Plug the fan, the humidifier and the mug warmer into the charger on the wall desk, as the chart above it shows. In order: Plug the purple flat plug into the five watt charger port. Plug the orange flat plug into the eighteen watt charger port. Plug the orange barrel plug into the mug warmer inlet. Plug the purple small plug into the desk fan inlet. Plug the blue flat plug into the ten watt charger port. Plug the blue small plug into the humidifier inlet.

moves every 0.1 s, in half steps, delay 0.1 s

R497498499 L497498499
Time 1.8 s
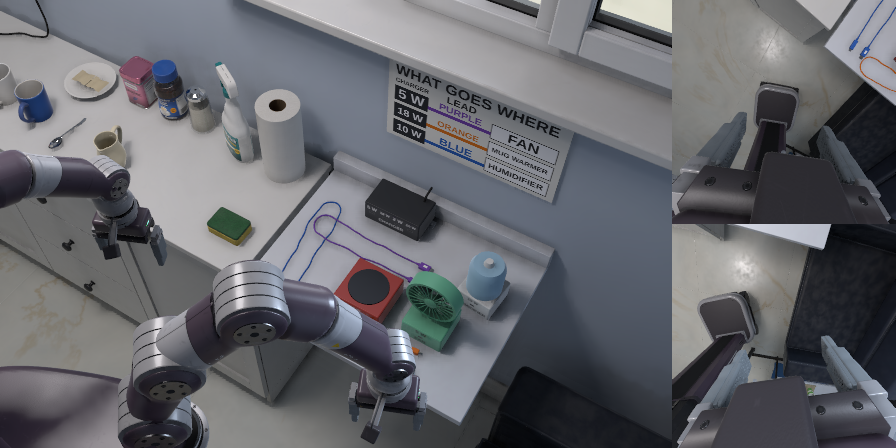C554 R515823379500600500599500483094e469712371 L399813459501600501599500483094e363713417

B503498498
B510493494
L500500500 B520486489
B530480483
B538474478
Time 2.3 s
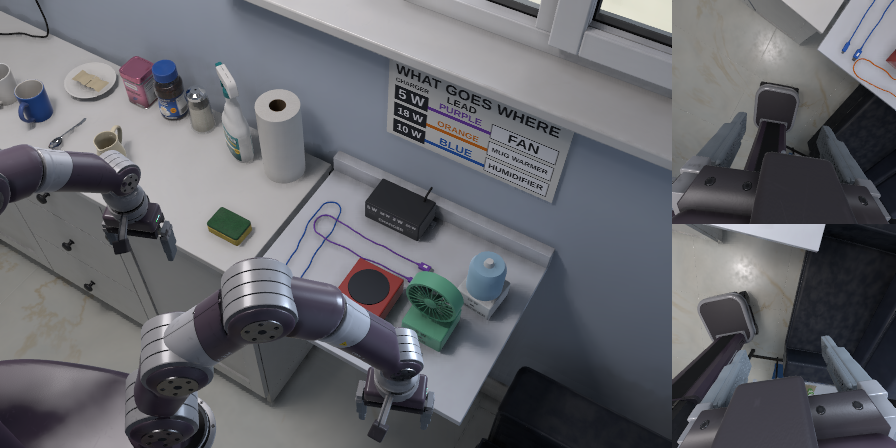C554 R521822380500600501598500480094e476713375 L408813464501600501598499480094e372713425

B545470474
B549467472
B551465471
B551464470
B549466471
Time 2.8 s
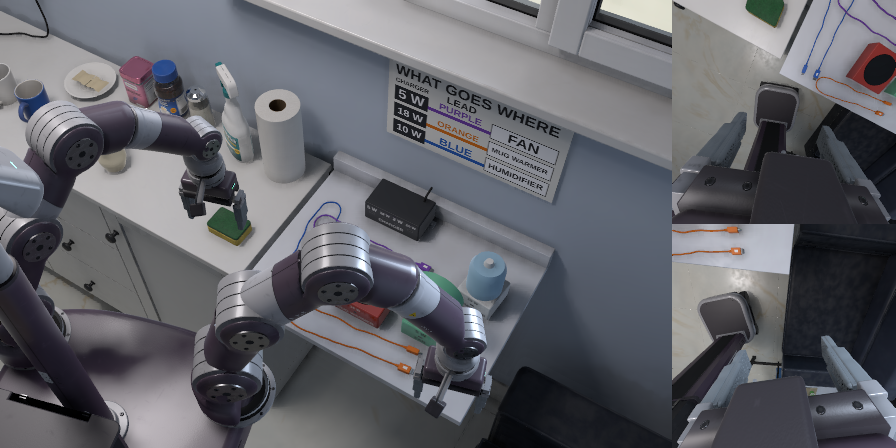C554 R547823388500600500595500469094e501713387 L444813484500600500595500469094e403713448

B546469474
B540473477
B532478481
B523484487
B514491492
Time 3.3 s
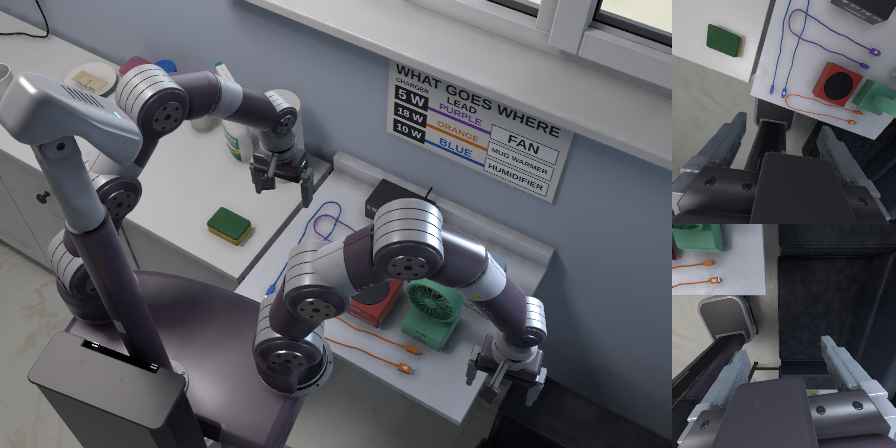C554 R567823392499600500592501462094e520712394 L472814496500600500592500462094e427713462

hold
hold
R495496498
hold
hold
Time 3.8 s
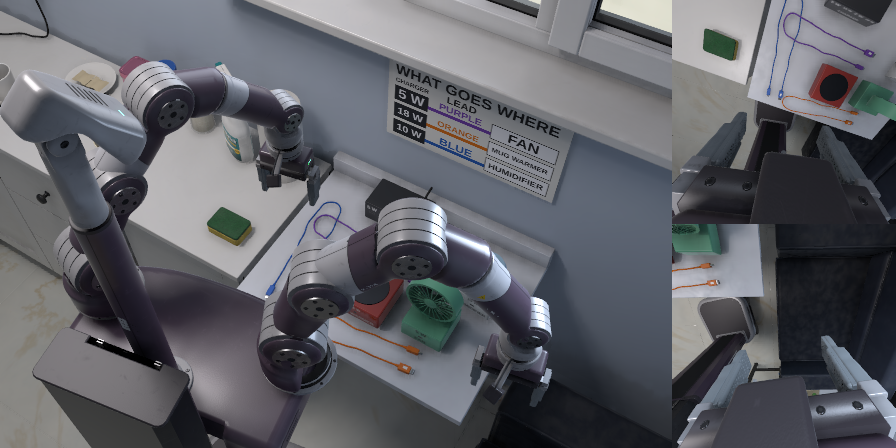C554 R567822391500600501592500461094e521712394 L472813496501600500592500461094e429713463

hold
hold
hold
R498506528504498498500
R505520560507498496500
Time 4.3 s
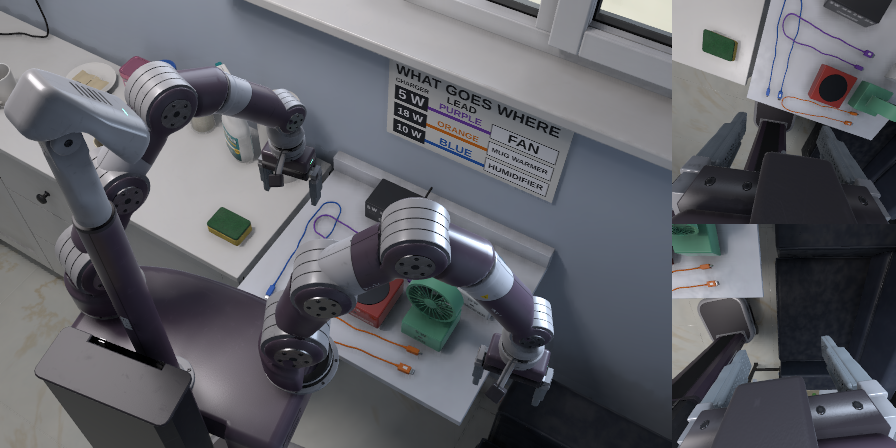C554 R568823394500600502592500462094e522713395 L473813496501600500592500461094e429713463

R509530589509498496500
R511536611513496494500
R511540620514494493500
R510540623515494495500
R509540625517496494500
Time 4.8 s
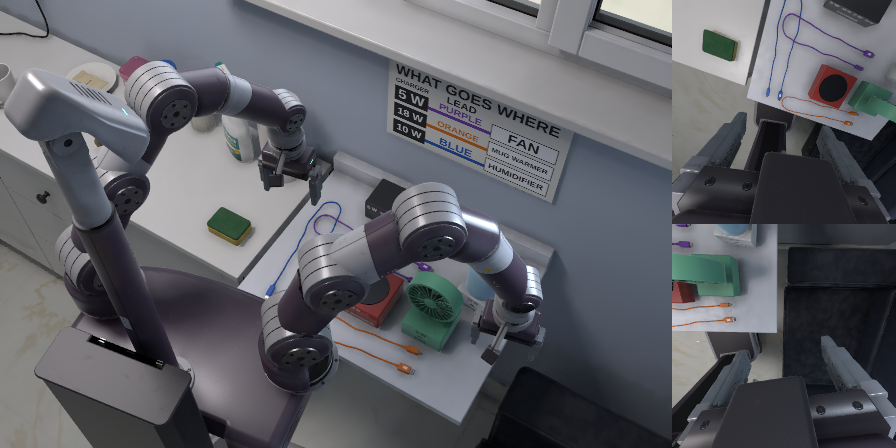C554 R571834423504599511594500465094e529720408 L473813496500600500592500461094e429713463

R511538624517496494500
R510538623517496494500
R511540624517496494500
R512538626517494494500
R511536624518494495500
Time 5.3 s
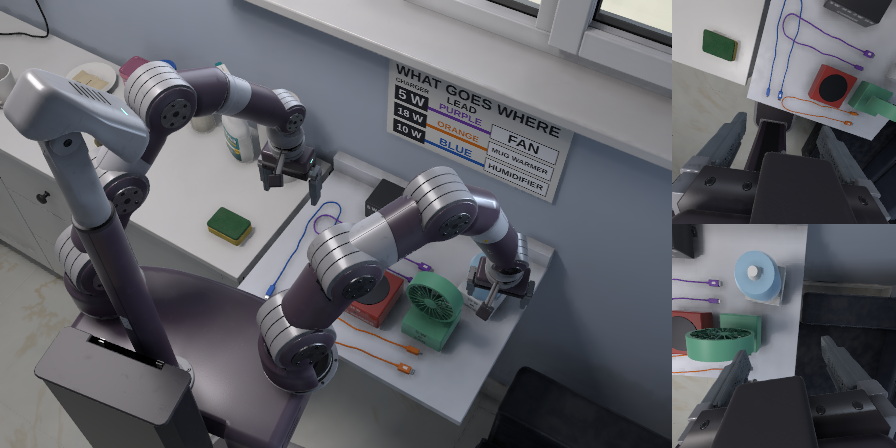C554 R575846457508597524595500469094e534733425 L473813496501600500592500461094e429713463

R510536618518496495500
R508532610515496495500
R506524587513496496500
R505516563512498496500
R503506532
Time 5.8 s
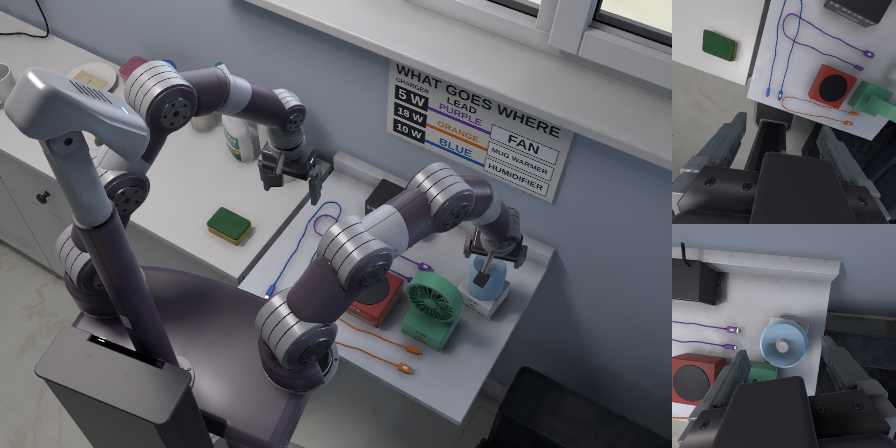C554 R577855484510593535596500472094e536746438 L473813496500600500592500461094e429713463

hold
hold
hold
hold
hold
R496496500
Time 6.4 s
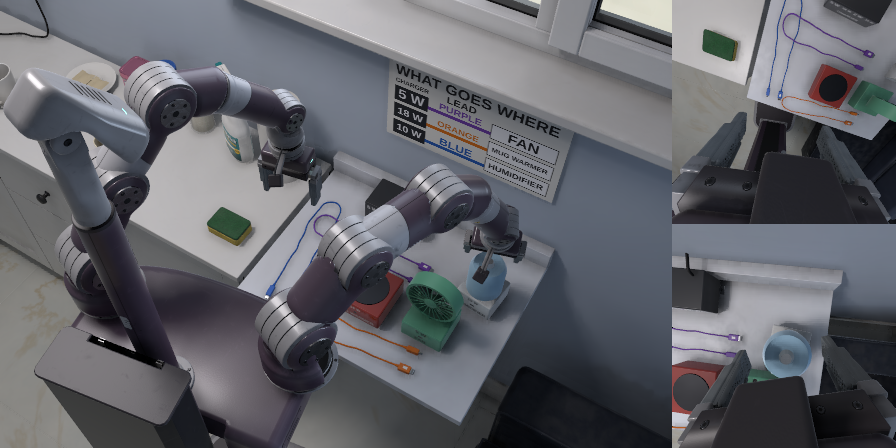C554 R578855485510593536596500472094e536747438 L473813496500600500592500461094e429713463

L495498498
R496496497
hold
hold
hold
R493516495 L497498499
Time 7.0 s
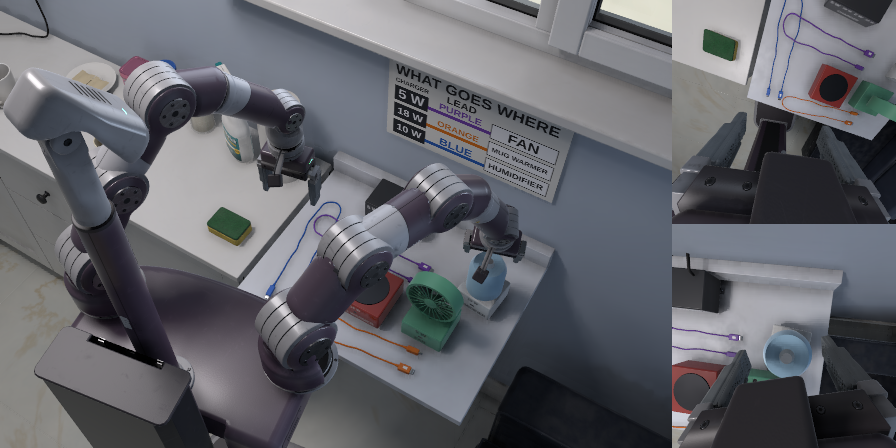C554 R577855485510593536596500472094e535747438 L473813496500600500592500461094e429713463

R487534488
R490540489
R496536496
R496536497
R497534499
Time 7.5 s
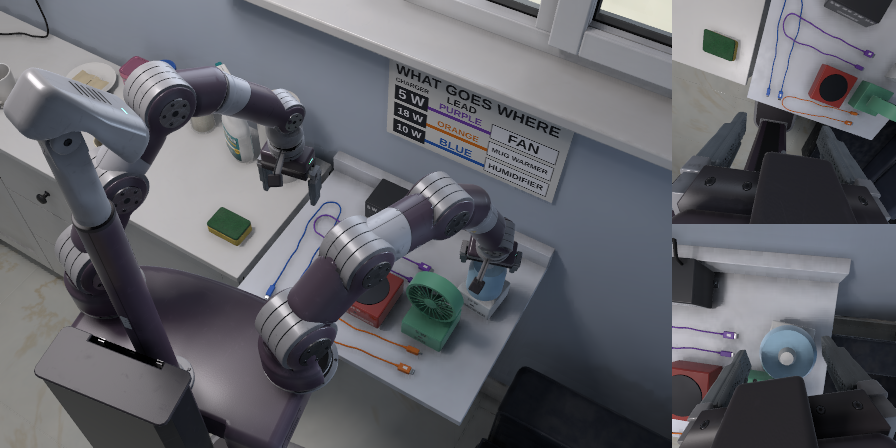C554 R576865483510593536596500472094e537755439 L473813496501600500592500461094e429713463

R498530501
R497528499
R496516497
R497502499
hold
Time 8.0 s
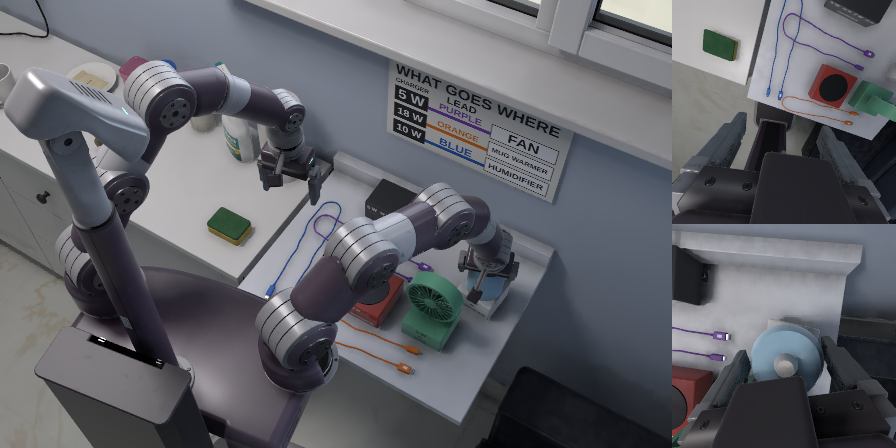C554 R576872483510593536596500472094e538760439 L473813496500600500592500461094e429713463

R497496499500500500460
R497498499500500500460
R495500498500500500460
R495500498499500498490 L497498499
R497498499499498498490
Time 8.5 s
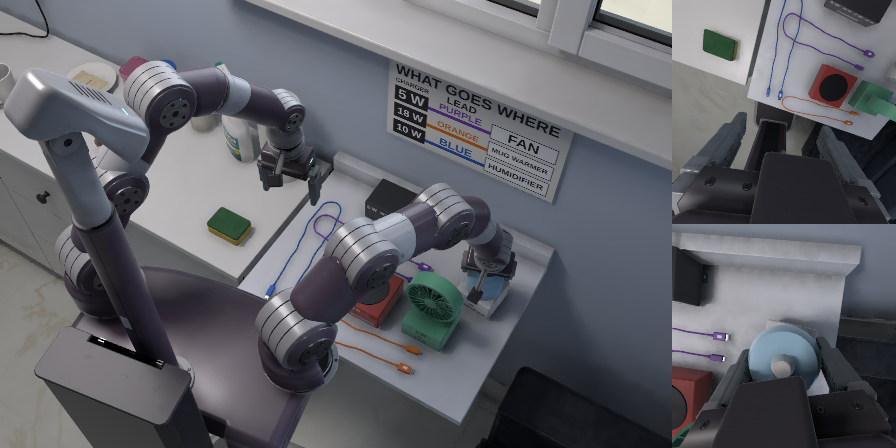C554 R576872483510593536596500472082e538760439 L473813496500600500592500461094e429713463

R502492499500490500490
R509486500500482500500
R519484502501476497500
R524486504501470497500
R523492502499468498500
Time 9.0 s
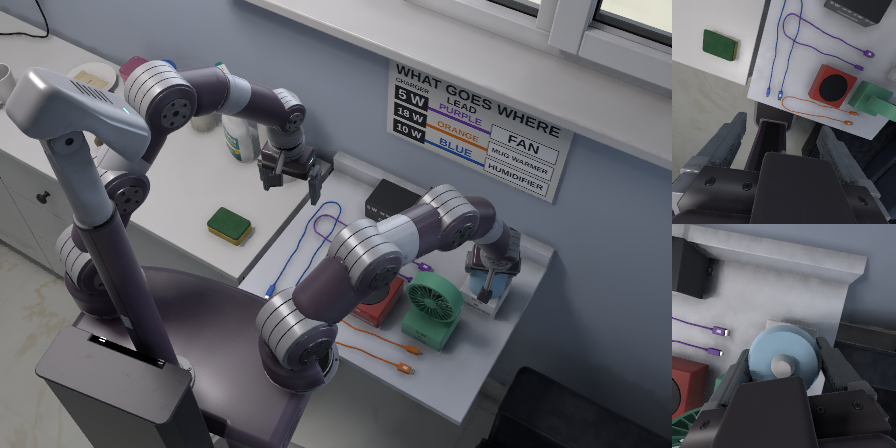C554 R579871484504593537599501488082e541762438 L473813496500600500592500461094e429713463

R521494503501470497500
R516498501501480497500
R509506500501488497514
R502504499
hold
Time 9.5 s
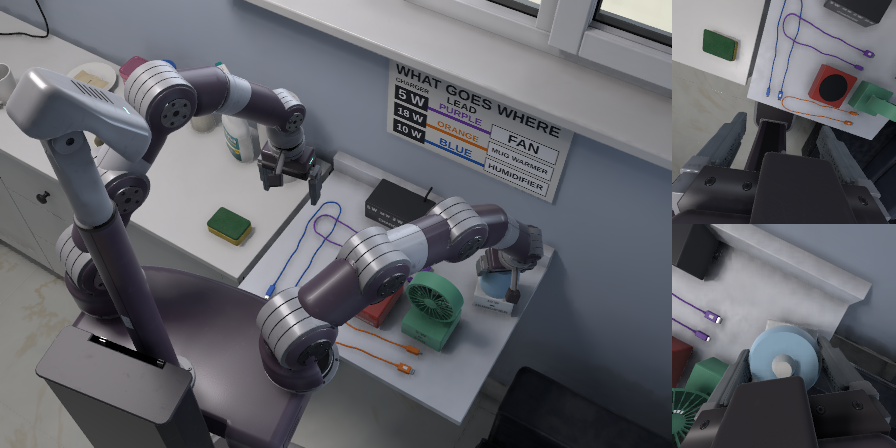C554 R584872485497593537600500509094e544768437 L473813496501600500592500461094e429713463

hold
R497496499
R497480499
R497460499
R495448498
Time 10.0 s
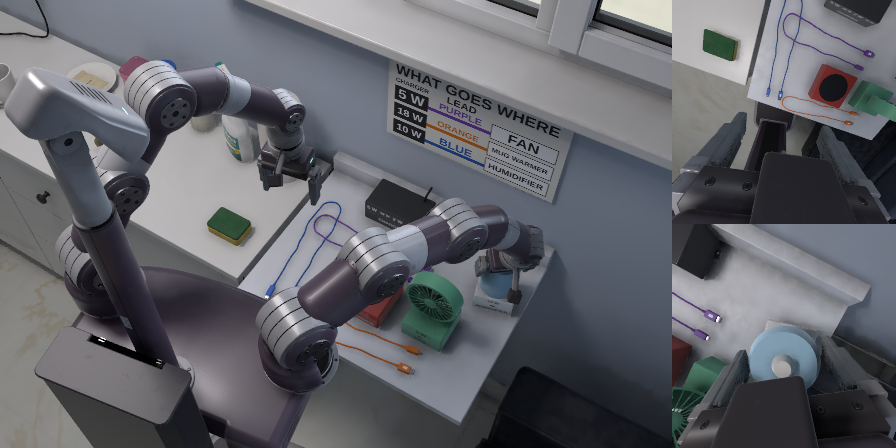C554 R584869485497593538600499509094e543765437 L473813496500600500592500461094e429713463

R495442498
R496448497
R497460499
R497476499
hold
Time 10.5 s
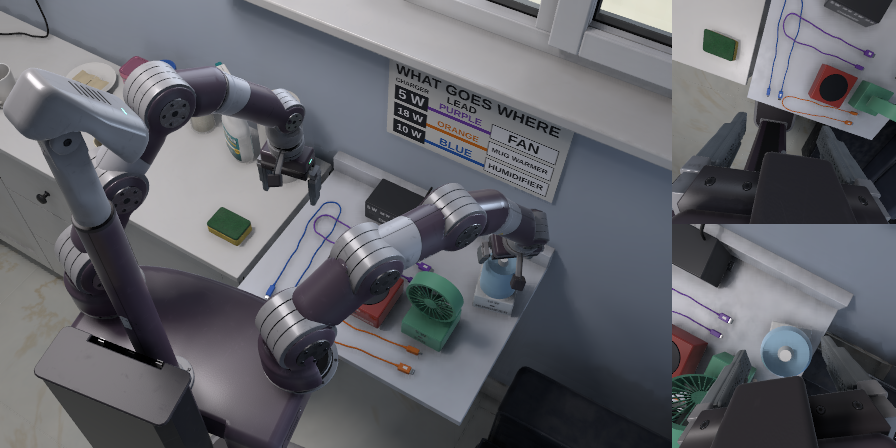C554 R584856485498593538600499508094e541755436 L473813496500600500592500461094e429713463

hold
hold
R494492514498514501460 L484504517504500498500
R488486533498532501460 L471512537505502497500
R481482547497548499460 L461518551
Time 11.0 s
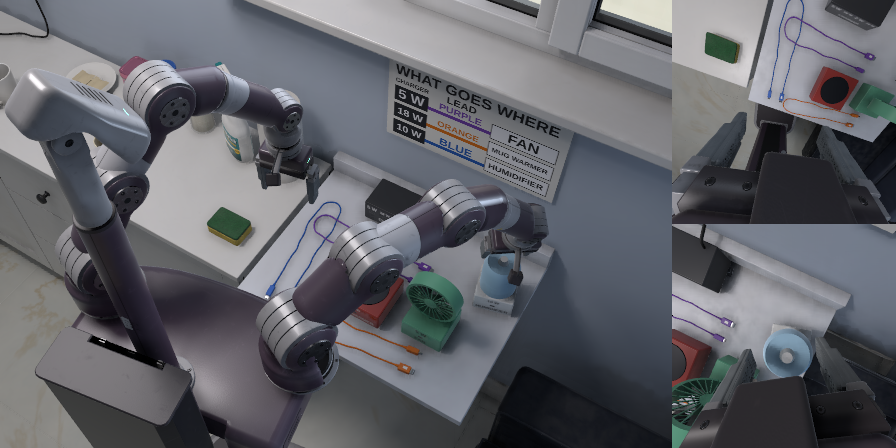C554 R583855488501593537600500497054e539754438 L470815500501600502592500461094e428713465

R476482555497558499476 L456520556498500501500
R469488554498564501500 L463516547496498502500
R465496547498566501500 L474512533496498502500
R462506535498566501500 L485506514
R459514525498568501500
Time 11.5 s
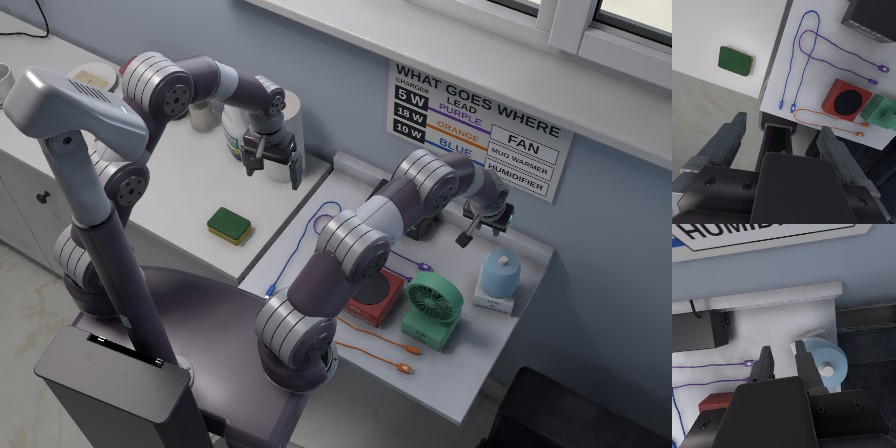C554 R575854502520594527581500441030e529749450 L462819511500600499592499461094e426717473

R457522517499568503500 L496498497
R454530512499568503500
R453536505499568503500
R453540501499568503500
R453544497499568503500
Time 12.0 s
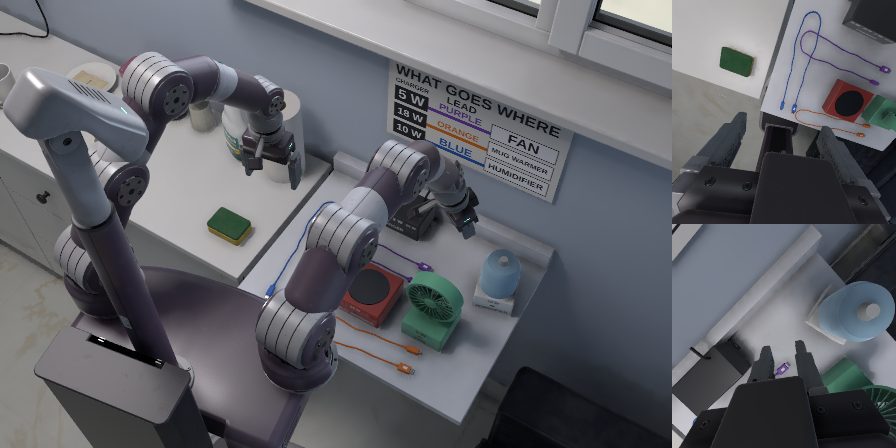C554 R563863505529595509529500404030e519757460 L462819511500600500592500461094e426717473

R454546494501568502500
R453548492502568504500e480546528 Le501502502
R452548493502566504500
R453548492502562504500
R457544495504558503500
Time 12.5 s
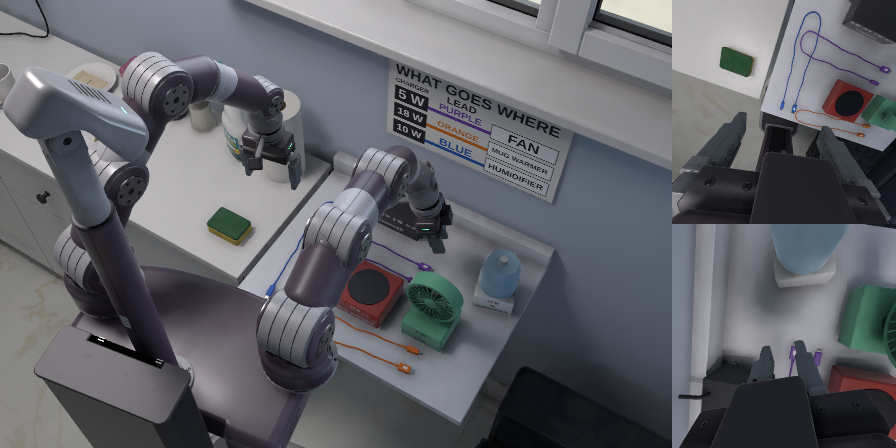C554 R550877503526596490466500406030e513770467 L462819511500600500592500461094e426717472

R466534495504546503500
R475522495501530502500
R487510496501516502500
hold
hold
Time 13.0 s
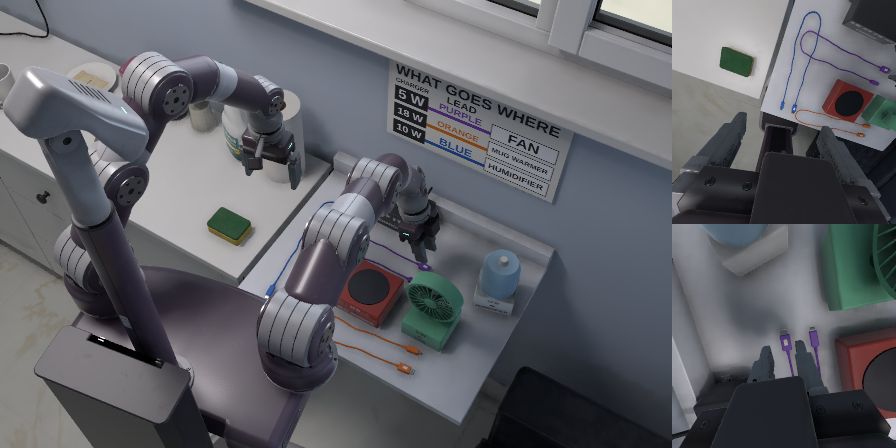C554 R545883502521597485443500418030e512776468 L462819511500600500592500461094e426717472

hold
hold
R494522501
R491546504501498497500
R491550504
R494544501500498500500
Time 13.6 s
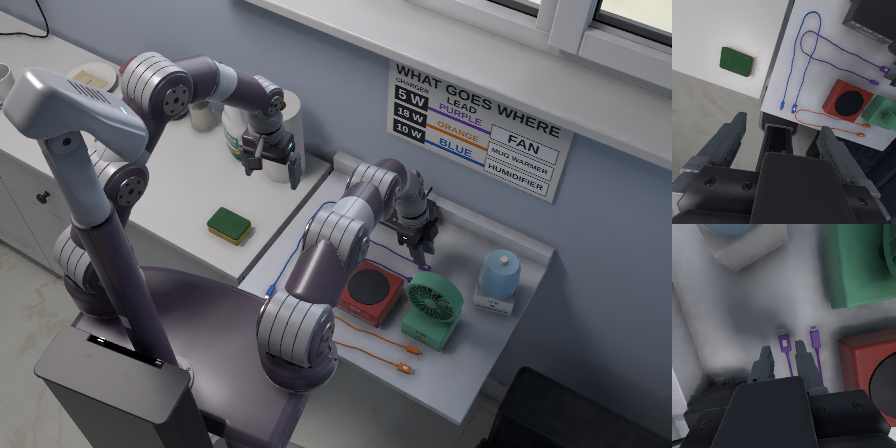C554 R544890503522596485444500417030e511784468 L462819511500600500592500461094e426717472

R497534499
R497522499
R496510497
hold
hold
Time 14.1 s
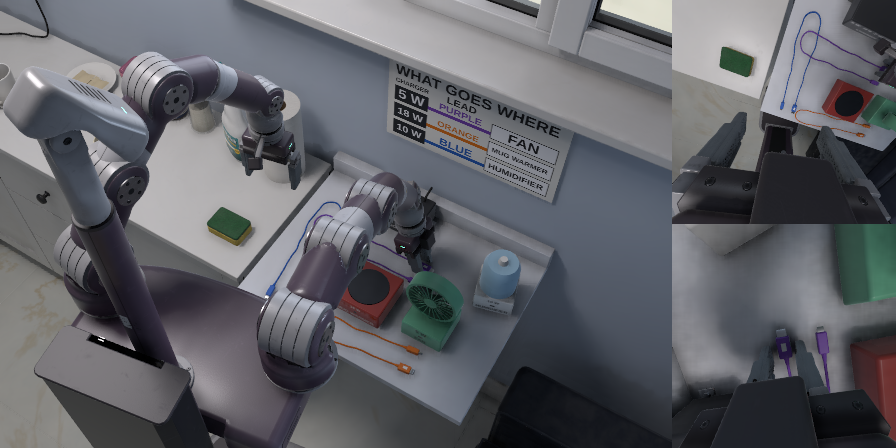C554 R543897503522597485444500417030e510790468 L462819511500600500592500461094e426717472

hold
R499506498
R499510498
hold
hold
hold
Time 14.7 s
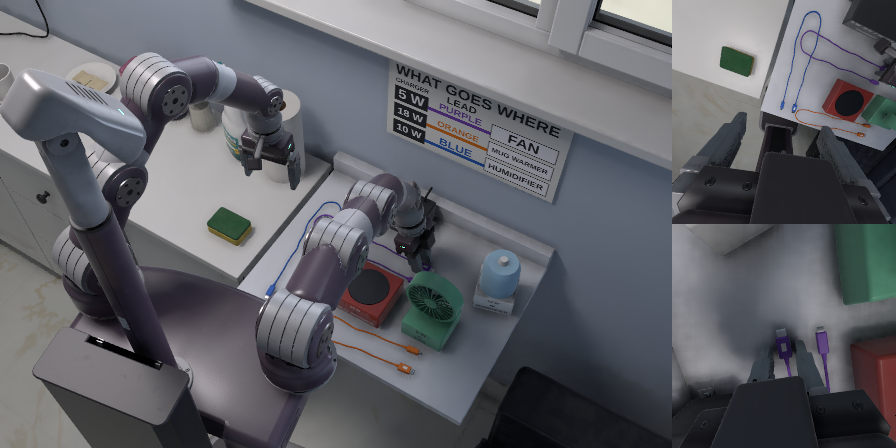C554 R543897503522597485444500417030e510791468 L462819511500600500592500461094e426717473

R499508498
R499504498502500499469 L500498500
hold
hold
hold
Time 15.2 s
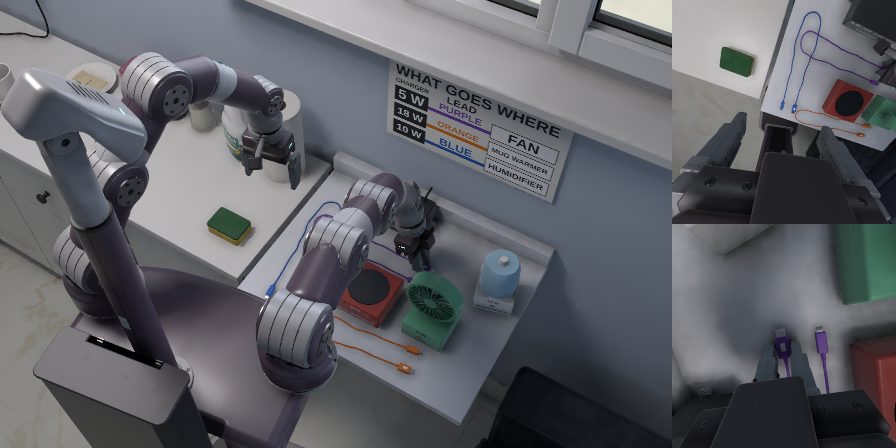C554 R543897503521597485444500417016e510791468 L462819511500600500592500461094e426717473

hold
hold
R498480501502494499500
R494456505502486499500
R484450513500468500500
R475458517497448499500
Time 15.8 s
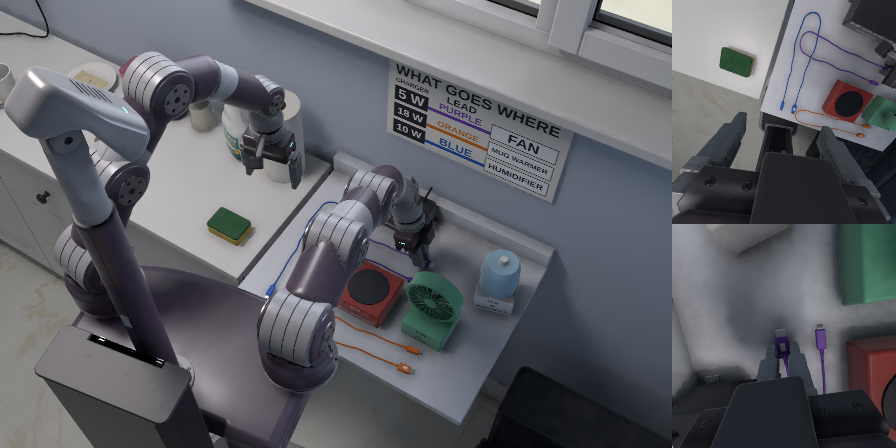C554 R542890505524597490456501410016e509781469 L463819511500600500592500461094e426717473

R471464522497440499500
R470466524498438501500
R471468523498438501500
R470472524498438501500
R466478526500438500500
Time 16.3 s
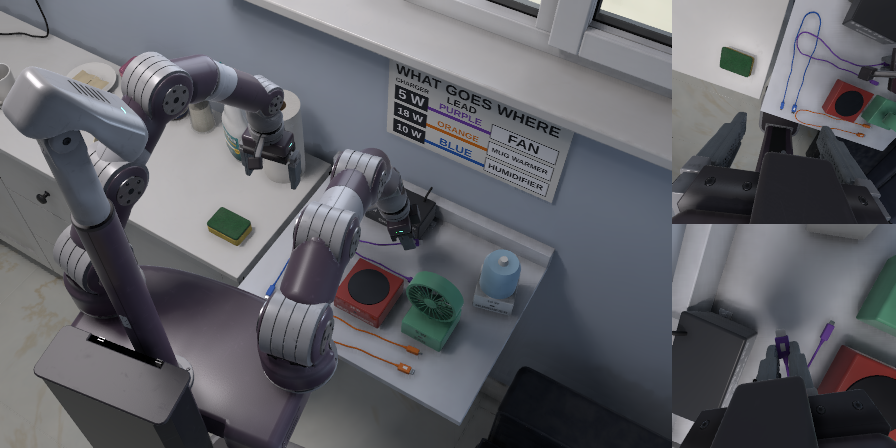C554 R534881512526596503515500401016e504770470 L462819511500600500592500461094e426717473

R464484527500438500500
R462492526498438501500
R462498528499438503500
R462508526501440502500
R463516525500444500500
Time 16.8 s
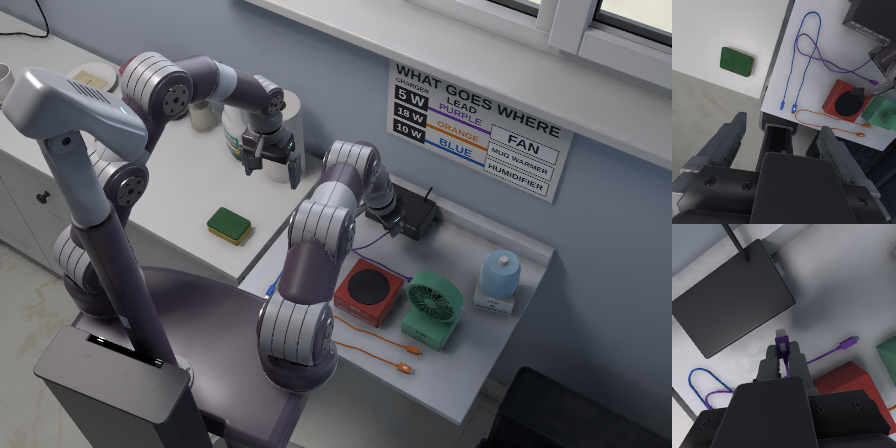C554 R524880520519597518568500427016e501767471 L462819511500600500592500461094e426717473

R471518519500454500500
R479514513500468500500
R489506505500484500500
R496500500
hold
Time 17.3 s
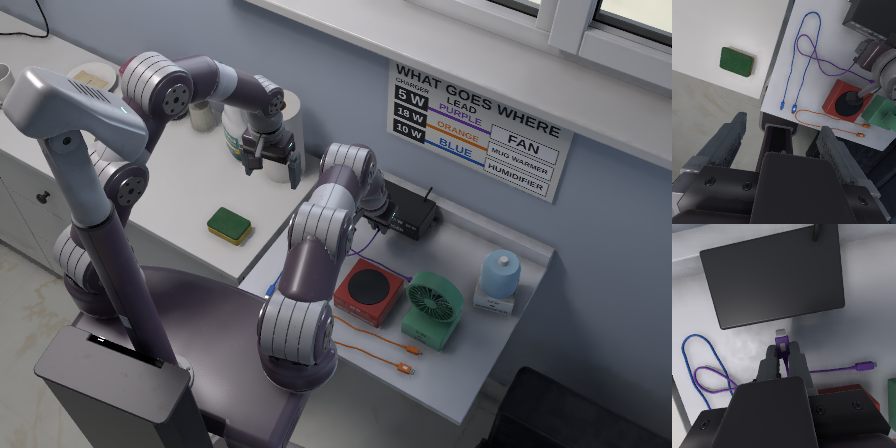C554 R519884523514597521584499446016e500770473 L462819511500600500592500461094e426717473

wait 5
R498498496
hold
R499498498500498500500
hold
R487500504
